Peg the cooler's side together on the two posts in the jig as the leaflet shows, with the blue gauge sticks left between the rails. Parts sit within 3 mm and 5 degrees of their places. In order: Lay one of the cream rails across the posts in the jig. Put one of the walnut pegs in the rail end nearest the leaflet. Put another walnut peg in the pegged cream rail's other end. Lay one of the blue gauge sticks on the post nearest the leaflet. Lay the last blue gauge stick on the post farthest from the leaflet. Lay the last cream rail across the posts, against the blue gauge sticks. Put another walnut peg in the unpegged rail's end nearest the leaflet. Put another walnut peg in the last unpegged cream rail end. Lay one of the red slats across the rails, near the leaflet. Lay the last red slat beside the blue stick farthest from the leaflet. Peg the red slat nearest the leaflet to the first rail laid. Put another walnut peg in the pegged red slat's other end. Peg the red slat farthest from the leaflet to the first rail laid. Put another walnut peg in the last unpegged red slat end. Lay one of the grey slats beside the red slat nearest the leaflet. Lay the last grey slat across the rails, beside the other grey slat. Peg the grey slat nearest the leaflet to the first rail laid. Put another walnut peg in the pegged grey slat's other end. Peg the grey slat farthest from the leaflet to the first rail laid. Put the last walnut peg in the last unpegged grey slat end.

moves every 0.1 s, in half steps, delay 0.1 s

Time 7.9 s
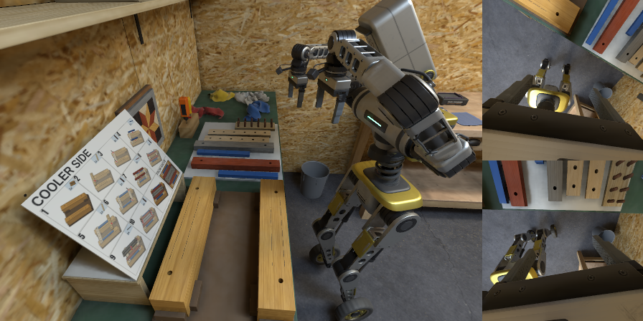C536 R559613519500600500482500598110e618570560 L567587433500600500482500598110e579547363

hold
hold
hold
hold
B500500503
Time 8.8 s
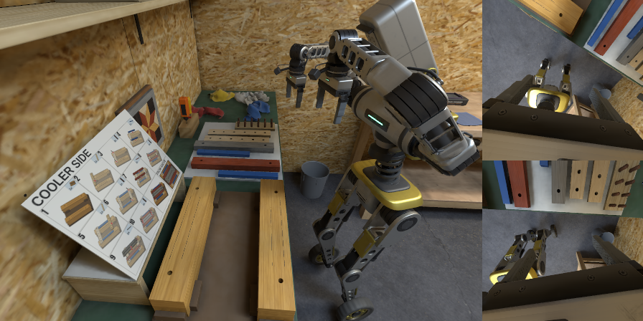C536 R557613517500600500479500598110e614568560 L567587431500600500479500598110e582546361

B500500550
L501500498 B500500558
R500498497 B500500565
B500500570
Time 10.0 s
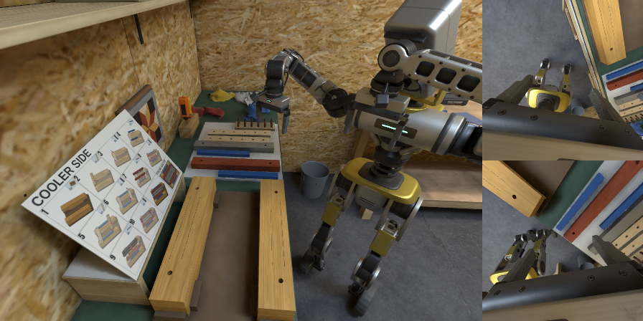C536 R526613456500600500427500568110e548568524 L584587392500600500427500568110e636546343

B500500561
B500500554
B500500545
B500500535
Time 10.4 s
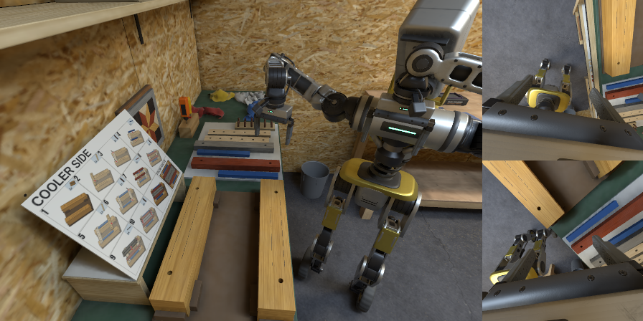C536 R524613433500600500415500552110e533568506 L595587382500600500414500552110e653546344

R499500502 B500500525
B500500515
R500500503 L497500500 B502500506
B511500500
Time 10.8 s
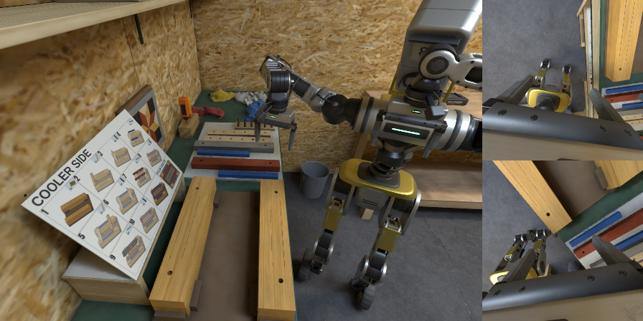C536 R525613426500600500411500546110e528568497 L598587379500600500411500546110e661546346

B525500499
B540500499
L498502493 B551500500
B557500500
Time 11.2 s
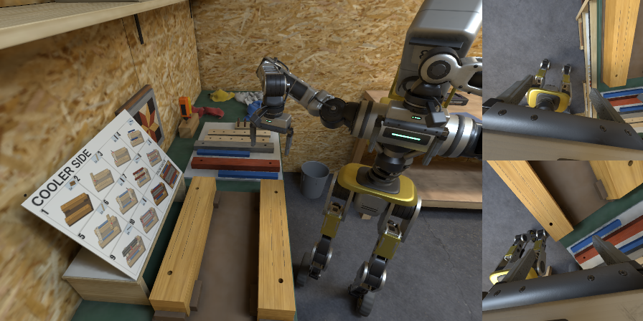C536 R519613415500600500411500546110e524568489 L592587369500600500411500546110e656546338

B557500499
B551500499
B541500500
B528500500
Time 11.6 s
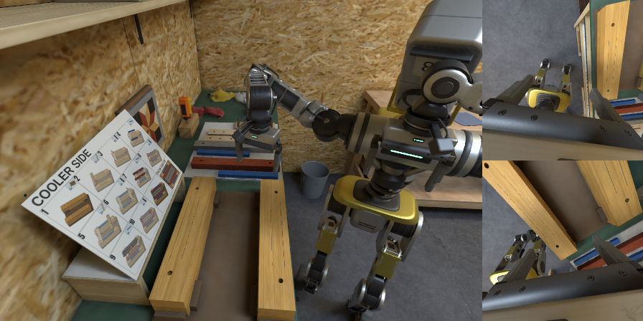C536 R508613394500600500411500546110e513568468 L581587347500600500411500546110e645546316

B512500499
B501500493
B498500481
B499500466
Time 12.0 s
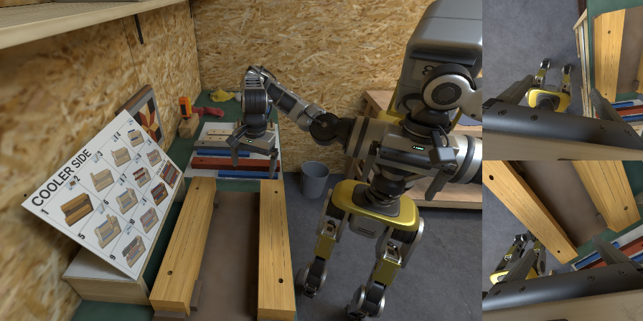C536 R506613392500600500412500548110e510568462 L578587344500600500412500548110e641546309

R497502500 B500500453
B501500442
B501500434
L499500502 B500500429
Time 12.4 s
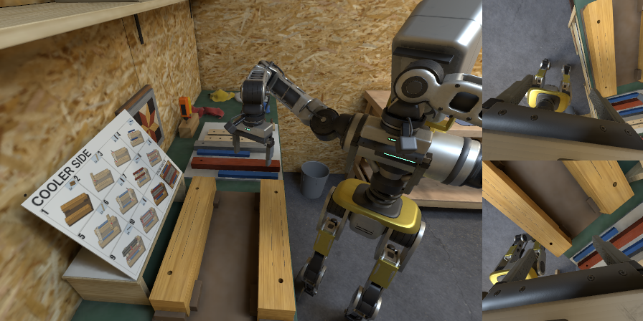C536 R505613406500600500419500558110e519568476 L571587349500600500419500558110e629546308

B500500427
B500500427
B500500432
B500500439
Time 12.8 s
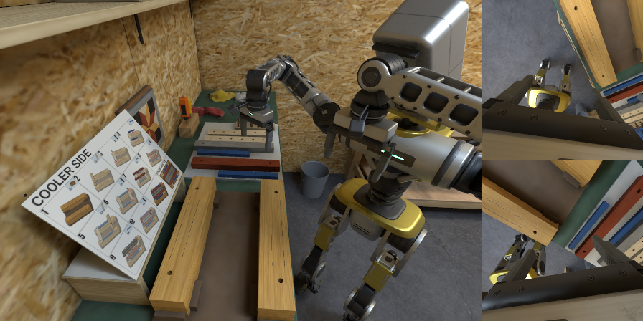C536 R510613434500600500435500576110e538568496 L560587362500600500435500576110e608546308

B500500450
B500500462
B500500476
L501500498 B500500489
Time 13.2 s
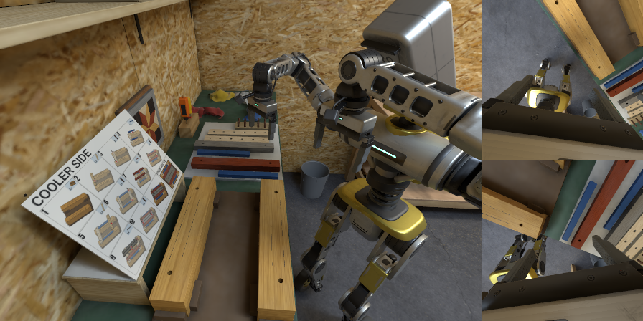C536 R515613448500600500447500585110e554568508 L555587371500600500446500584110e593546310

R500500497
hold
hold
hold
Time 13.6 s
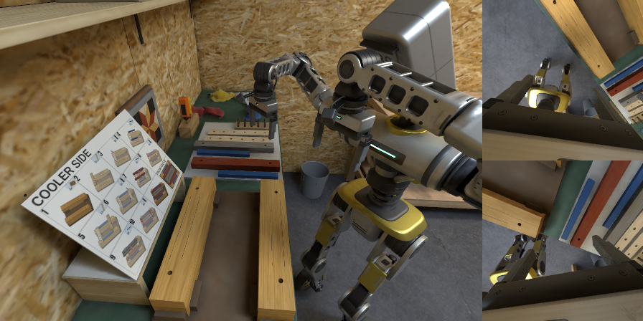C536 R516613449500600500447500585110e555568509 L555587371500600500447500585110e592546311

hold
R501500498498502499500
R503500492494504498500
R506502485490508497500
R511502475486512495500e507494500
